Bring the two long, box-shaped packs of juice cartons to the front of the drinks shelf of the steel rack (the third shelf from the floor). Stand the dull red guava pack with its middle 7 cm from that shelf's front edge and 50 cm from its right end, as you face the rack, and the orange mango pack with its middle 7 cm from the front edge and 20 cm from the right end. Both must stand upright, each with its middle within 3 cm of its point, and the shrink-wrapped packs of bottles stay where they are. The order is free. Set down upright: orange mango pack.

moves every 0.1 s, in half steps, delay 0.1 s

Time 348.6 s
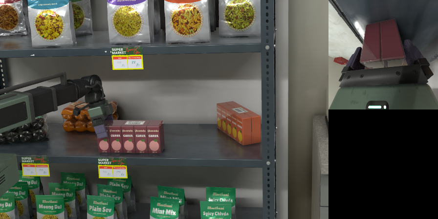C516 R434666739524597496519500598094e409619721

R448502503500504502500
R454500484500510502500
R452500460500518500500
R455500439500526500500
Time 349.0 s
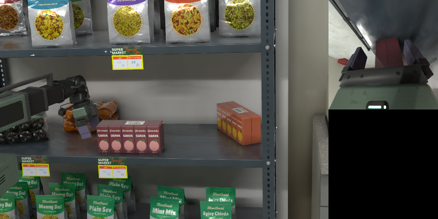C516 R421666739523597495523500597094e397619720

R460500424500530502500
R476500421498528502500
R493500426498526500500
R513500439500524500500
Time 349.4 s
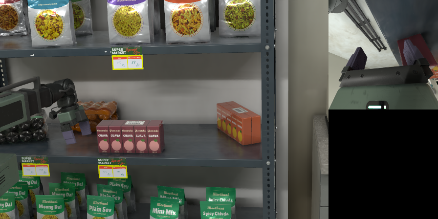C516 R412666723521597490543500590094e390619707

R529500446500522500500
R545500455498522500500
R557500467498522500500
R549500479500518500500
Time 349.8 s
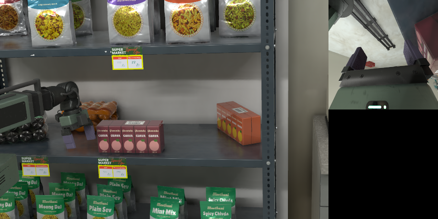C516 R418666711519597486559500581094e394619697

R533500490500512498500
R518498497
hold
hold
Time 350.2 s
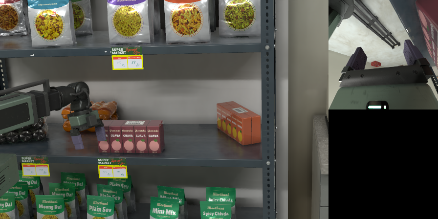C516 R426666708518597484566500575094e401619696

hold
R500500500 B500498500
B500491500
B500479500
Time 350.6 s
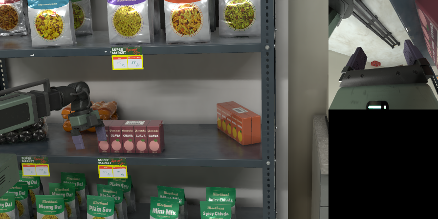C516 R427666708518597484566500575094e402619696

B500466500
B500456500
B501448500
B501442500
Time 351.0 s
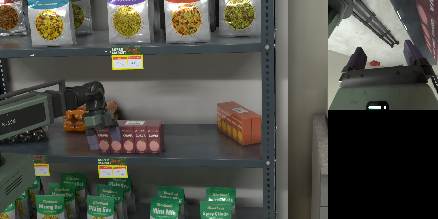C516 R443666704518597484566500575094e415619693

B500438499
B500437499
B500439500
B500443500
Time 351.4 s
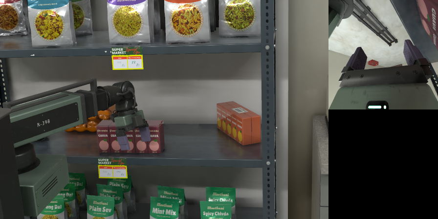C516 R470666699518597484566500575094e442619688

B501450500
B501459500
B500469500
B500481500
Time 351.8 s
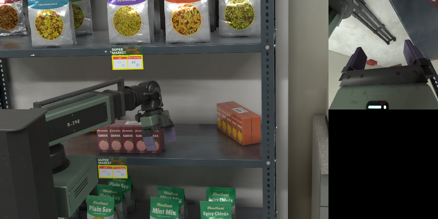C516 R491666695518597484566500575094e464619683

B500493500
hold
hold
hold
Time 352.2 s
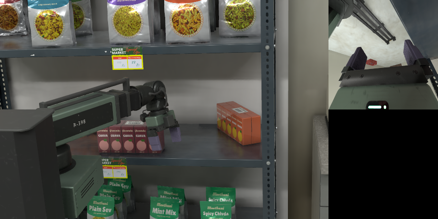C516 R494666694518597484566500575094e469619682

hold
R505502507503502504500
R511504516507502507500
R518506533513504514500
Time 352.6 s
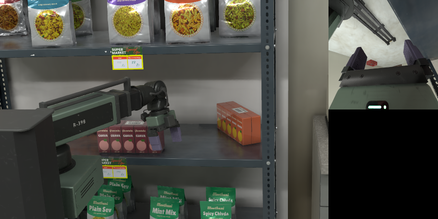C516 R494667695516598486567500574094e470619683

R525506546518508519500
R528506556522508522500
R529502560525508524500
R528498564525506524500
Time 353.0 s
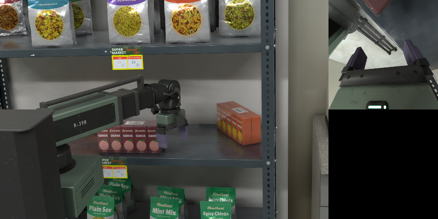C516 R500668706501600499571500571094e480619687

R528494564525506524500
R528490564527506524500
R526486566527506524500
R528482566527506524500
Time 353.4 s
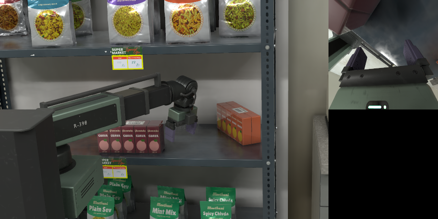C516 R506666720483597519574500567094e494619693

R530478564527508524500
R532476563526508522500
R534472565528506521500
R536468567528506521500
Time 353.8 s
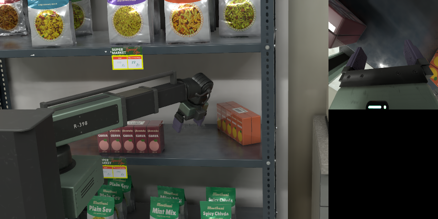C516 R513661735469587538578500563094e508619699

R542464564528508521500
R550462564528510521500
R556460565528512519500
R564460564528516517500
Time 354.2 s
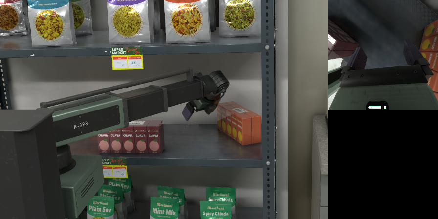C516 R523654749459571557581500558094e522619705

R574462562525518516500
R583468556521518513500
R588476551516520507500
R591484545511522504500
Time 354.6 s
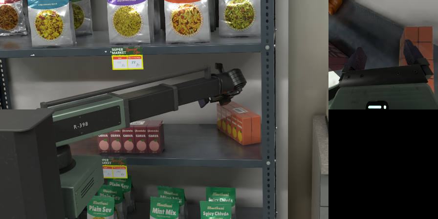C516 R540647762461556573588500547094e537619711

R588492537504524501500
R570500526502520500500
R547502514500512498500
R523502506498506498500
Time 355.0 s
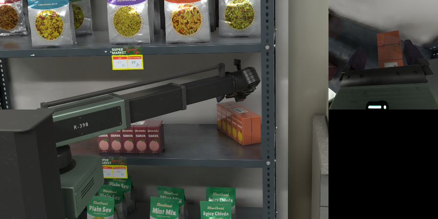C516 R557645769472553580594500534094e550619716

hold
hold
hold
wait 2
R498500500
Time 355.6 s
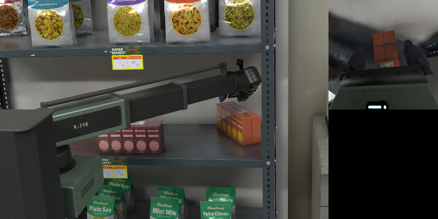C516 R559646770473554580595500532094e552619716

hold
hold
hold
R500510500493500497500
R498522502485500495500
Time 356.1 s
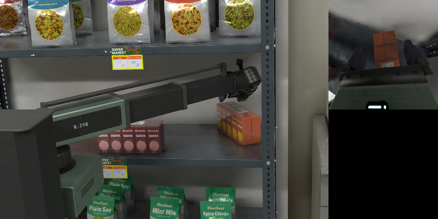C516 R559646770473554580595500532094e552619716

R500534502476500492500
R502544498468500490500
R503546495463500488500
R503544493463500488500
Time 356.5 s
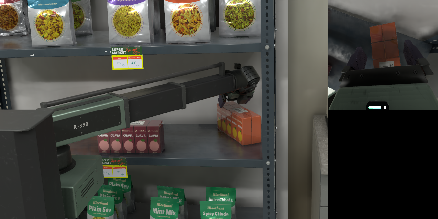C516 R559653770477569569595500532094e550619721

R502540489463500488500
R504536487465500486500
R505532485465500486500
R505528485463500488500
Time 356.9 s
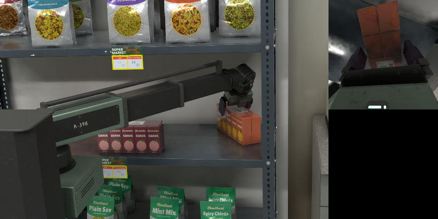C516 R560661768484587548595500532094e548619728

R507524482463500488500
R507520481463500488500
R504514479463500488500
R507510481465500488500
